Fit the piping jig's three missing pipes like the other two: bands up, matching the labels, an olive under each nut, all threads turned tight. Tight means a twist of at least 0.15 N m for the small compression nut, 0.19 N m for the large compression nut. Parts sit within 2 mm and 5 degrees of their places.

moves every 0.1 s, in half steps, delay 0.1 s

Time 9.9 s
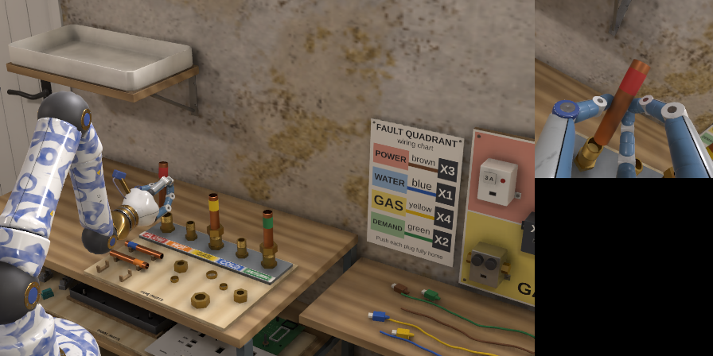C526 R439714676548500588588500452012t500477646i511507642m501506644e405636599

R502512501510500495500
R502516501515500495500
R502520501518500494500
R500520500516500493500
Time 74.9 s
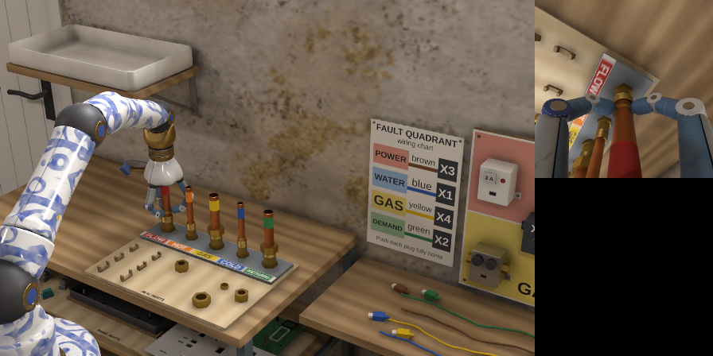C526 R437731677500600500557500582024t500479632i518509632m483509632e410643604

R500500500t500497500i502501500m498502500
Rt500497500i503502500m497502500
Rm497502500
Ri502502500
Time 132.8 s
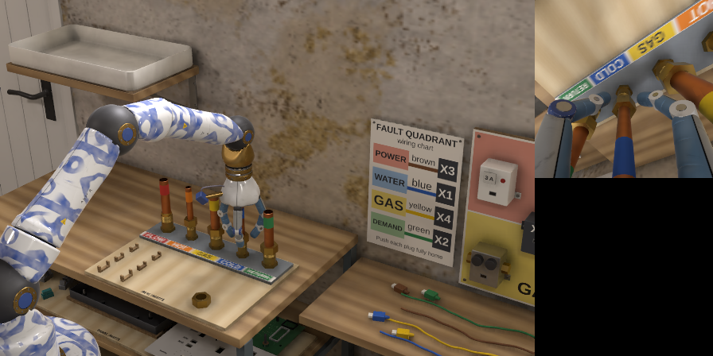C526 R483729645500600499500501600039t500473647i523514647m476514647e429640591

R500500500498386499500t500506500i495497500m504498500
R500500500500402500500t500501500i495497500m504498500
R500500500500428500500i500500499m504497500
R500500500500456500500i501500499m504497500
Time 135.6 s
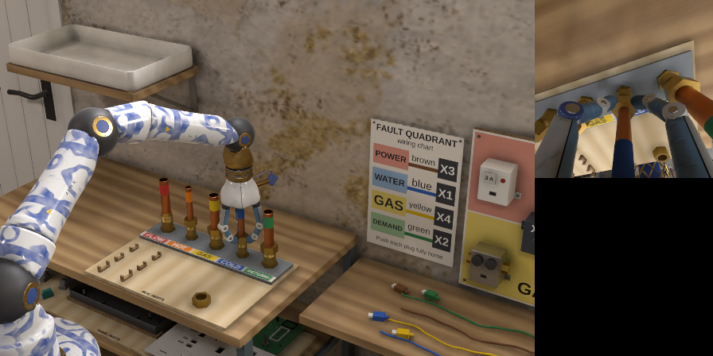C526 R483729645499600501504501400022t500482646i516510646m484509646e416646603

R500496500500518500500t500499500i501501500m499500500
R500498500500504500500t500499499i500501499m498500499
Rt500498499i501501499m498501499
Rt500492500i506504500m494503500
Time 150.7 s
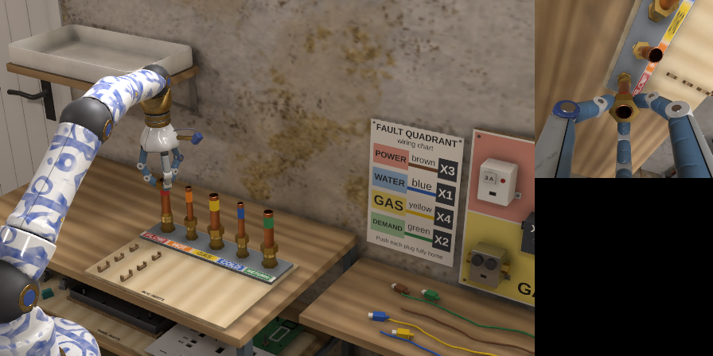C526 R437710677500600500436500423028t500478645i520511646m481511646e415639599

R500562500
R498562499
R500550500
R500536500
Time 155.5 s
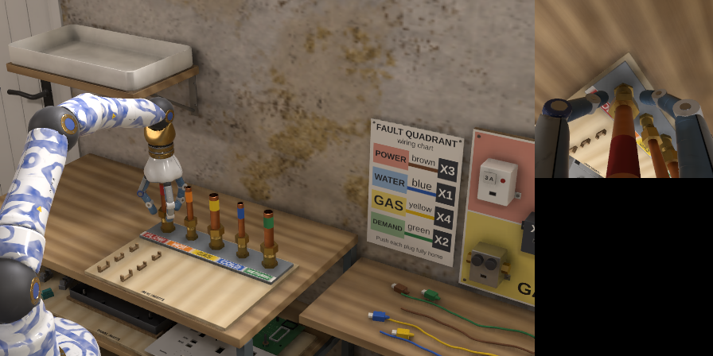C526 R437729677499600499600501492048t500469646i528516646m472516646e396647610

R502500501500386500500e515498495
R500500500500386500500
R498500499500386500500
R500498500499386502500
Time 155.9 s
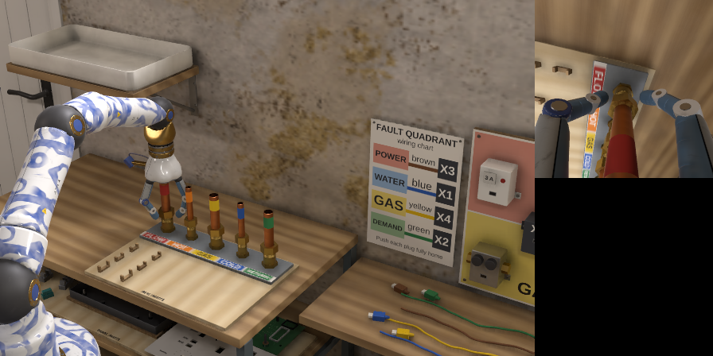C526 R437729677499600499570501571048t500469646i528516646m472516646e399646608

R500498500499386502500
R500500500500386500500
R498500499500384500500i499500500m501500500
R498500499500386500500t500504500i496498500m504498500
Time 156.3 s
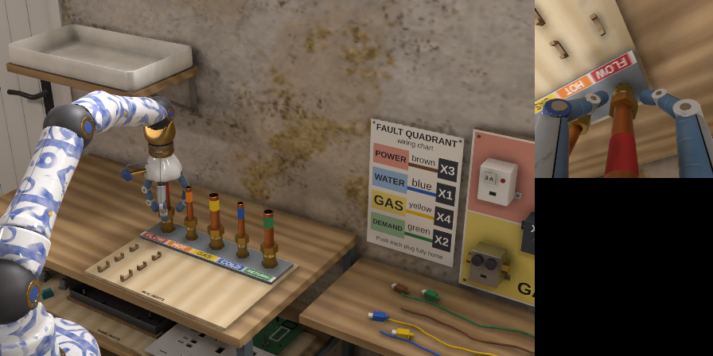C526 R437729677500600499491501600048t500469646i528516646m472516646e404645607

R500500500500386500500
R500500500500388500500i496498500m504498500
R500500500500390500500t500504500i496497500m504498500e511496493
R499498497500408500500t500499500i496497500m504498500
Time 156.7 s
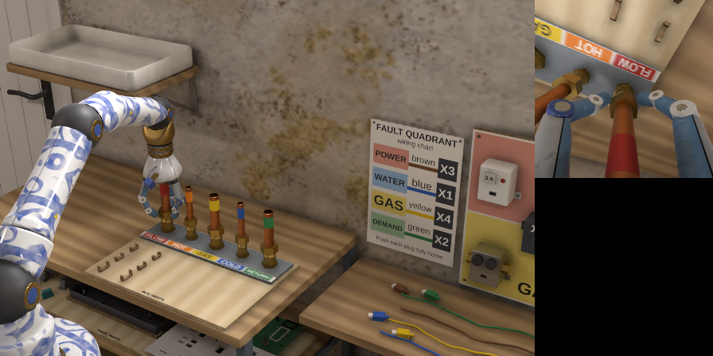C526 R437729677500600499419501558040t500472646i524514647m476514646e408644605

R499498497500434500500i501500500m504497500
R500500500500464500500m504497500
Rt500501500i498499499m501499499
R500500500500512500500t500510497i487492495m511494495
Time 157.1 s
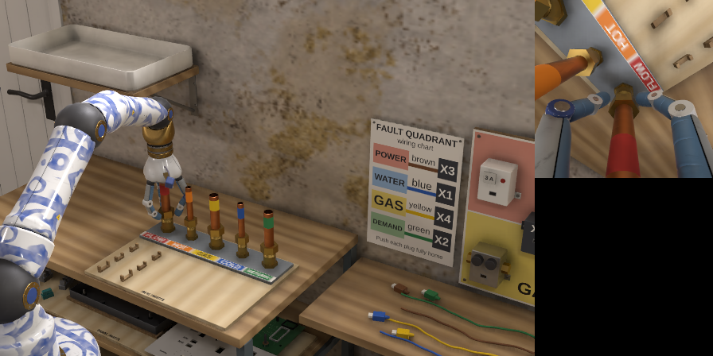C526 R437729677500600499402501520037t500471646i523513647m480511647e410643604

R501498498500534500500t500517493i477487488m520489488
R501498498500564500500t500520491i474485484m525486484
R502498501500592500500t500513495i479489489m520488489
R502498501500608500500t500512495i480490490m519489490
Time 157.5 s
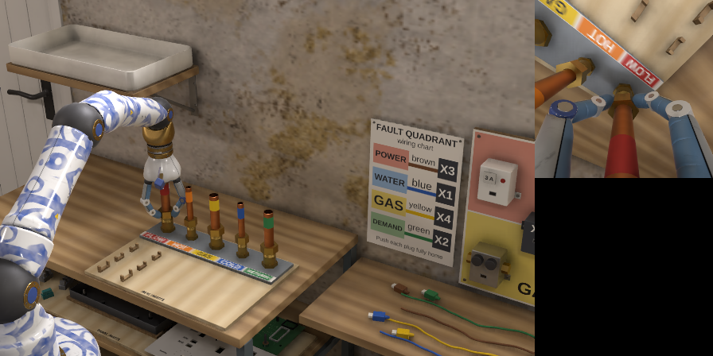C526 R437729677500600499415501553029t500477645i519510645m481511645e409644604

R500498500500614500500t500514494i477489488m521487488
R501498498500616500500t500516493i475488486m523486486
R501498498500616500500t500517492i475488485m524486485
R501496498500616500500
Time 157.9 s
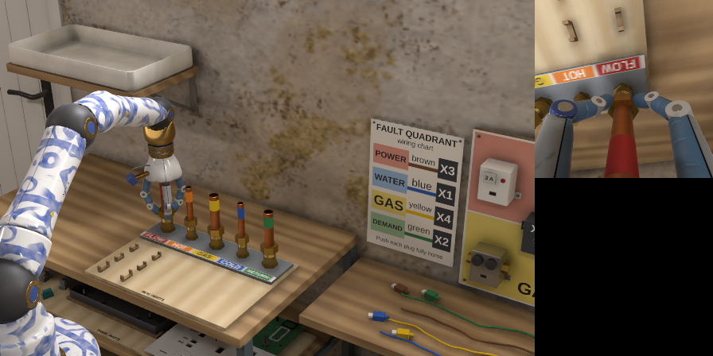C526 R437729677499600498485502599029t500477645i519510645m481511645e405644606

R501496498500616500500
R501496498500616500500e475508510
R501496498500614500500
R500496500500616500500
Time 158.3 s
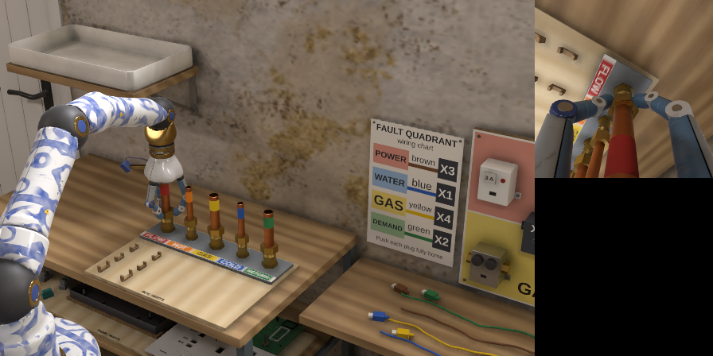C526 R437729677498600499566502575029t500477645i519510645m481511645e401646608

R500496500500616500500
R498496499500616500500
R498496499500616500500
R498496499500616500500
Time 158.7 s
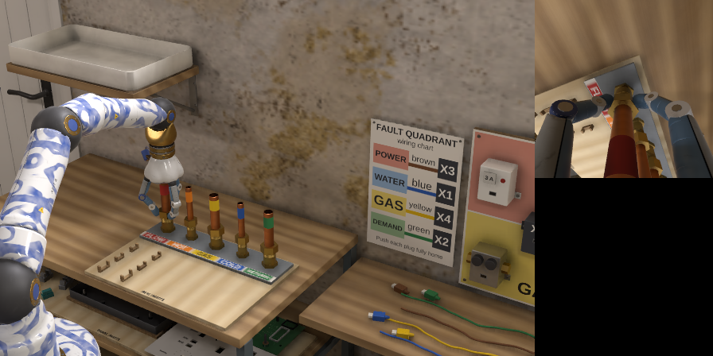C526 R437729677498600499600502497029t500477645i519510645m481511645e397647609

R498496499498614499500
R498496499498614499500
R498496499501610498500t500515493i477489487m522487487
R500496500501592498500t500507497i489495495m510494495e477508507
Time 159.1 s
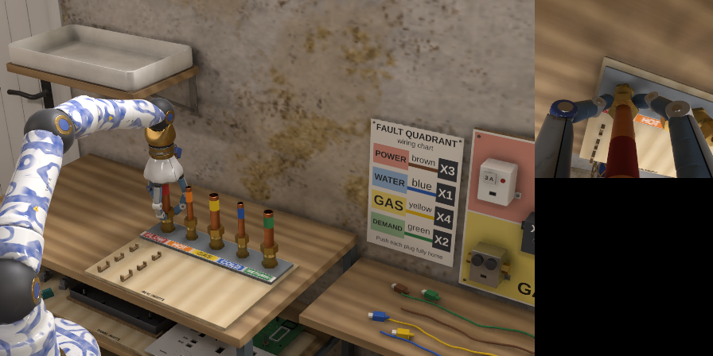C526 R437729676499600500563501422029t500477645i519510645m481511645e393649611

R499496502500566500500t500499500i500500501m500500501
R499496502500538500500t500499500i501500500m499500500
Rt500498500i501500499m499500499
Rt500498500i501500499m499499499
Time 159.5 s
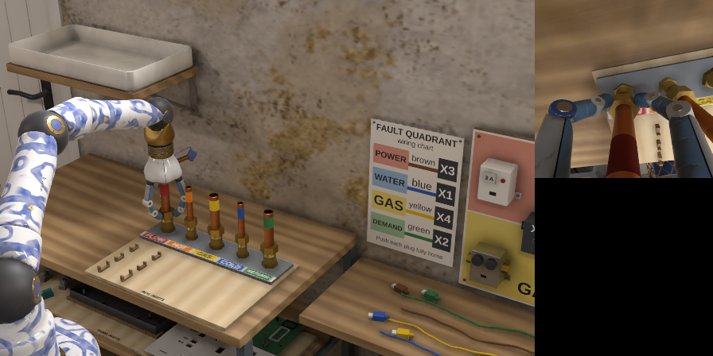C526 R437729677499600500525501403033t500475645i521512647m479513647e390650612

Rt500496500i502502499m497501499
Rt500495501i505504500m494503500
Ri505504500m494503500
Rt500497501i504502501m496502501
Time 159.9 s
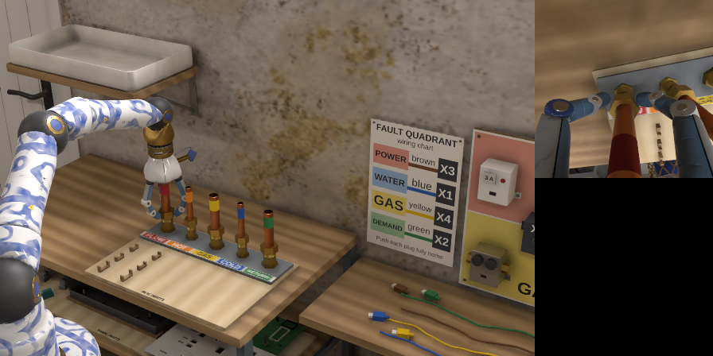C526 R437729677499600500525500403041t500471645i524514646m475514646e390650612

Rt500498501i502501501
hold
R501500498500490500500
R501500498500470500500
R501498498500442500500
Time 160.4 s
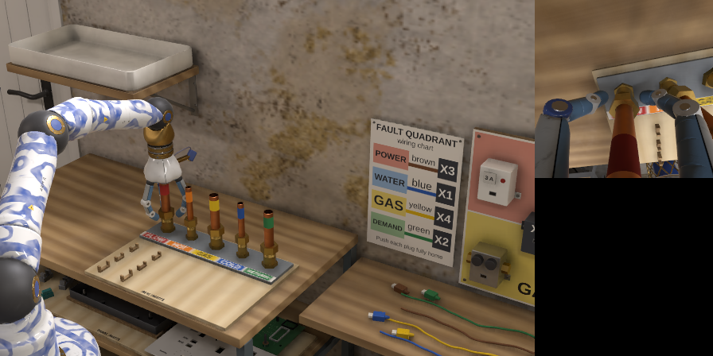C526 R437729677499600500528500404048t500468647i527516647m473516647e390650612

R500500500500412500500
R502500501500392500500
R502498501500386500500
R500498500500384500500
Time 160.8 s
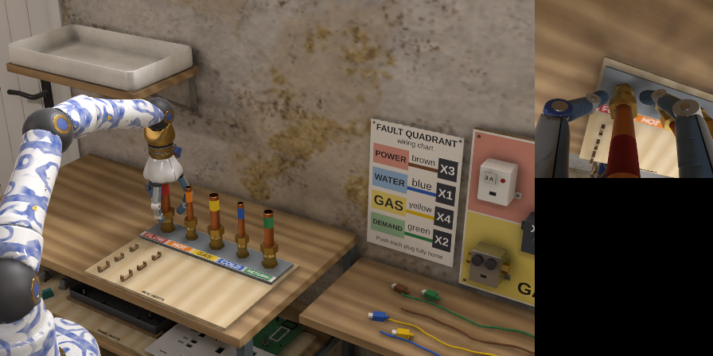C526 R437729677499600500578501437048t500468647i527516647m472516647e393648611

R500500500500384500500
R502500501500384500500e515498495
R500498500500384500500
R499500502500382500500
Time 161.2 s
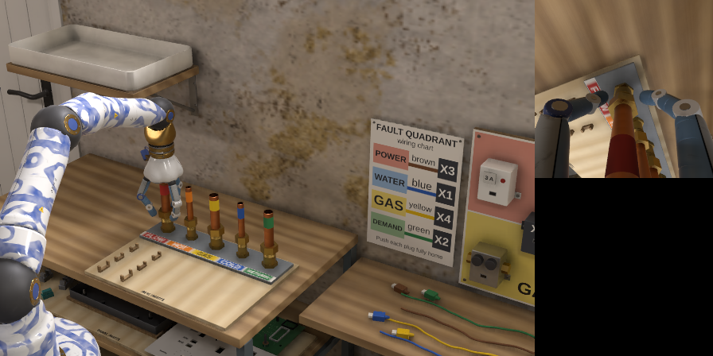C526 R437729677499600499598501520048t500468647i527516647m472516647e397647609

R500500500500382500500
R500500500500384500500
R498498499500384500500
R500500500500384500500
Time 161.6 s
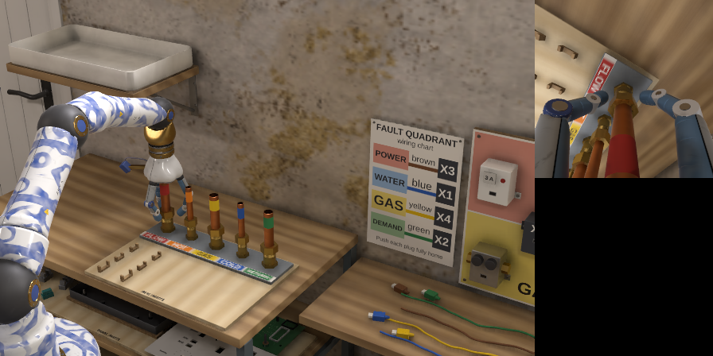C526 R437729677499600499546501589048t500468647i527516647m472516647e402645607

R500500500498384499500
R500500500498384499500t500505500i496497500m504498500
R498500499500384500500
R498500499500384500500t500505500i495498500m504498500e513496494
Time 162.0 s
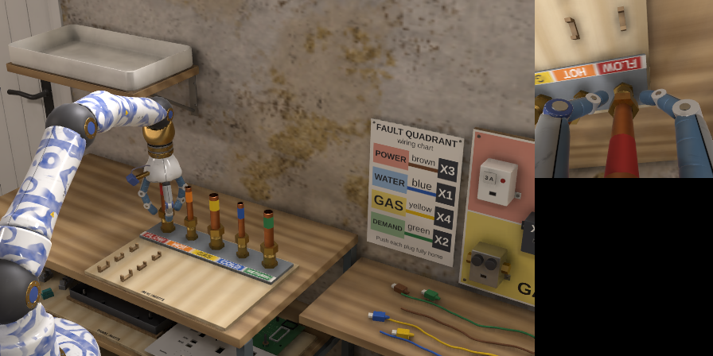C526 R437729677500600498461502592046t500469647i527515647m473515647e406644606

R500498500500386500500t500505500i495498500m504497500
R500498500500402500500t500501500i495498500m504497500
R500500500500430500500i500499500m504498500
R500500500500458500500t500498500m505498500
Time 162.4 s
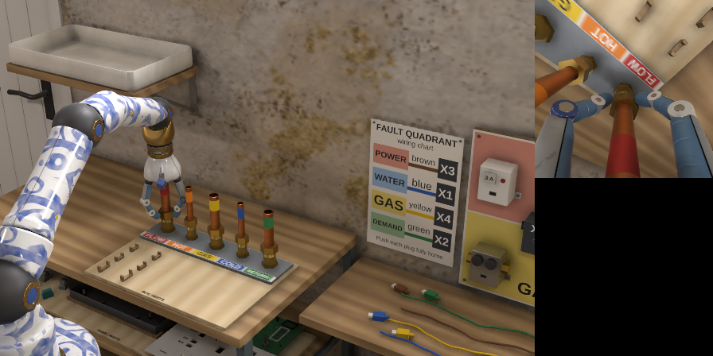C526 R437729677500600499406501534035t500475647i522513647m478512647e410644604

R500500500500482500500t500501499i498498499m502500499
R501500498500506500500t500510497i487493495m511494495
R501500498500530500500t500518493i477487489m520489489
R500498500500560500500t500518492i476486486m523487486
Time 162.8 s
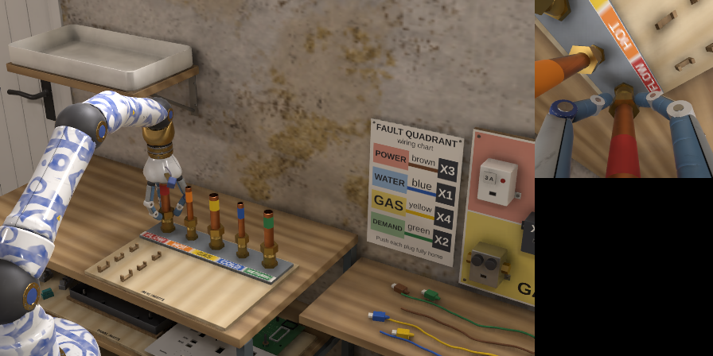C526 R437729677500600499402501517032t500476646i521512647m480511646e410644604

R500498500500590500500t500513495i481489490m518489490
R500498500500608500500t500514494i480489489m519489489
R500498500500614500500t500516492i477488487m521487487
R500498500500616500500t500519491i474487485m524486485
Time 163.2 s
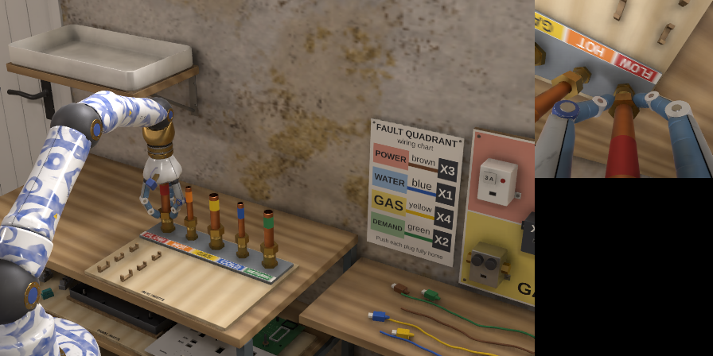C526 R437729677500600499430501571029t500477646i520511646m481511646e408644605

R500498500500616500500i473486483m525485484
R500498500500618500500i473486484
R500498500500618500500i474486484e476504509
R500498500500616500500
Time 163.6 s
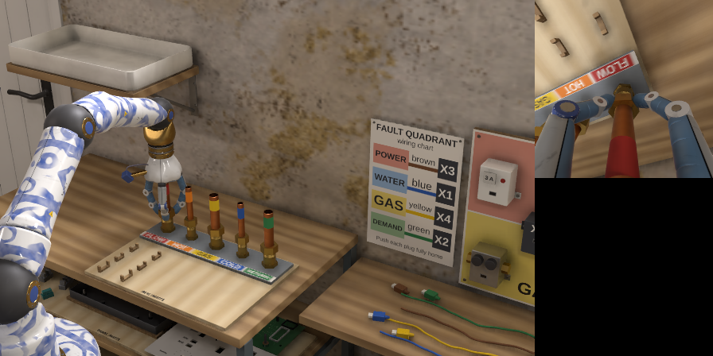C526 R437729677499600498510502600029t500478646i519511646m481511646e404645607

R500496500500616500500
R500496500500616500500
R500496500501616498500
R500496500501616498500
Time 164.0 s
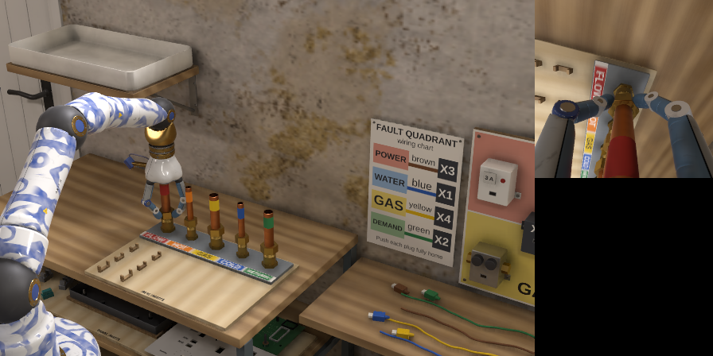C526 R437730677498600498583502555029t500477646i519511646m481510646e400646609

R500496500500616500500
R500496500500618500500e474510507
R500496500501618498500
R500496500501616498500
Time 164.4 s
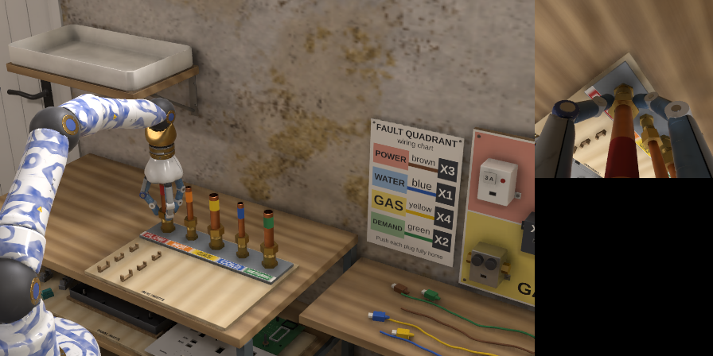C526 R437730677498600499596502471029t500478646i519511646m481510646e395648610

R500496500500614500500
R500496500500598500500t500510496i486493494m514493494
R500496500500572500500t500499500i499500500m500499500
R500496500500542500500i501500500m499500500
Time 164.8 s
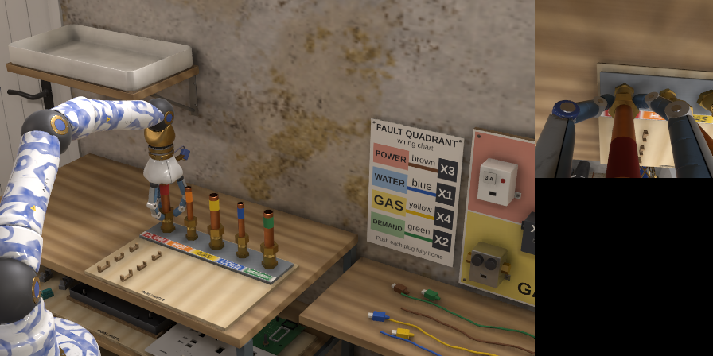C526 R437730677499600500543501410029t500478646i519511646m481511646e391650612

R500498500500518500500t500498500i501500500
Rt500498500i501501499m499500499
Rt500497500i502501499m498500499
Rt500494500i506504499m494503499
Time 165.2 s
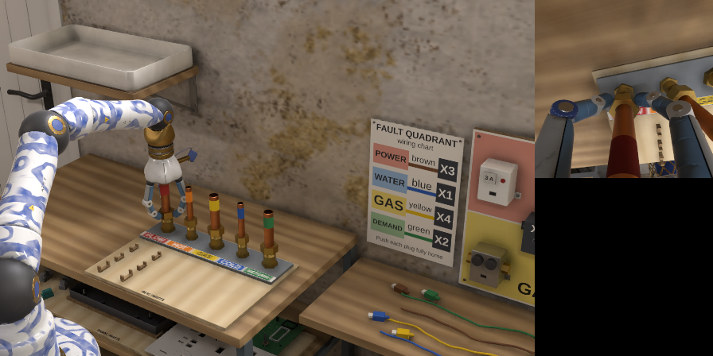C526 R437729677499600501524501403034t500475646i522512647m479512647e390650612

R501500498500494500500m494504500
R501500498500478500500
R501498498500456500500i502501501
R500498500500428500500t500499501
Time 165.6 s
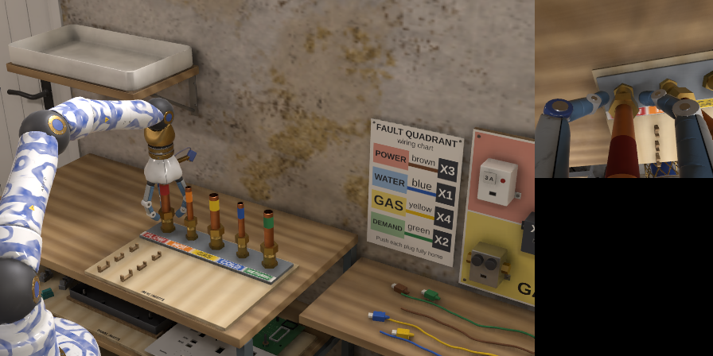C526 R437729677499600500531501405046t500469646i527516646m473515646e391650612

R500500500500406500500
R502500501500394500500e512496496
R500498500500390500500
R500500500500390500500
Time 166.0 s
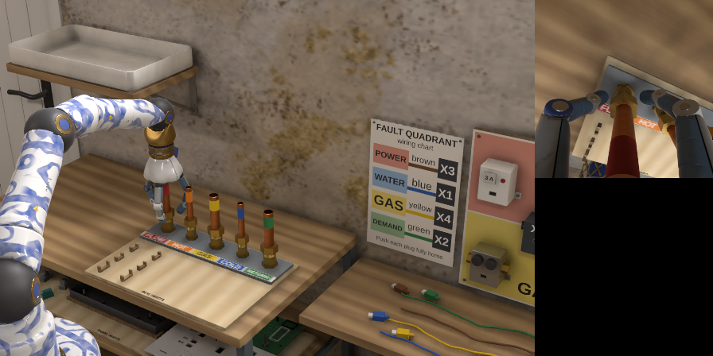C526 R437729677499600500583501444048t500468647i528516647m472516646e393648611

R502500501500390500500
R502500501500390500500
R500498500500390500500
R500498500500392500500
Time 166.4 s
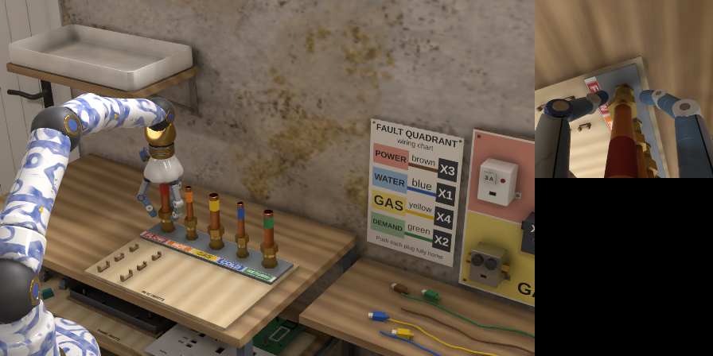C526 R437729677499600499597502524048t500468647i528516647m472516646e398647609

R500500500500390500500
R500500500500390500500
R500500500500390500500
R498500499500390500500
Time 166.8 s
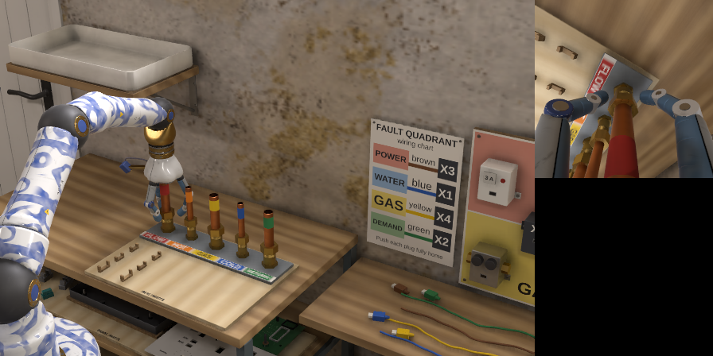C526 R437729677499600499548501588048t500468647i528516647m472516646e402645608

R498500499500390500500
R500500500500390500500e512500496
R500500500500392500500
R498500499498390499500
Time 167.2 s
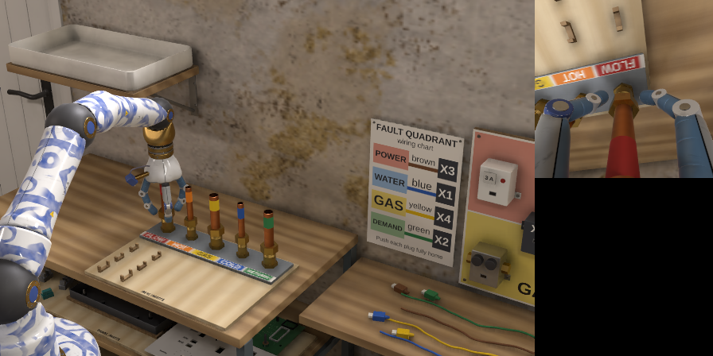C526 R437729677500600499466501594048t500468647i528516647m472516646e405644606

R499498497500390500500
R500498500500390500500
R500500500500390500500t500504500i496498500m502499501
R500500500500390500500t500506500i495497500m504498501
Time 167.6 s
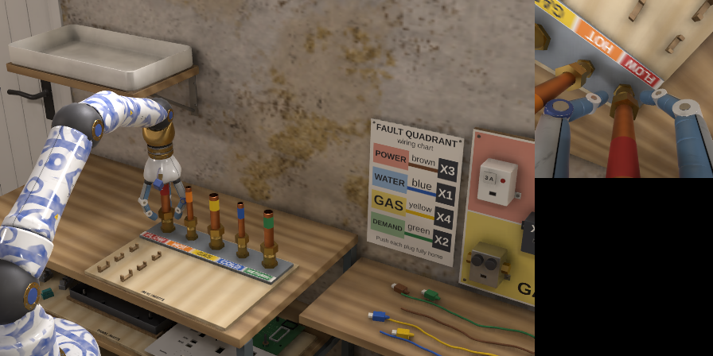C526 R437729677500600499408501538048t500468647i528516647m472516646e409644604

R501500498500390500500t500506499m504498500
R501500498500394500500t500506500i495497500m505497500
R501500498500400500500t500501500i495497500m505497500
R498500499500422500500i495497500m505497500
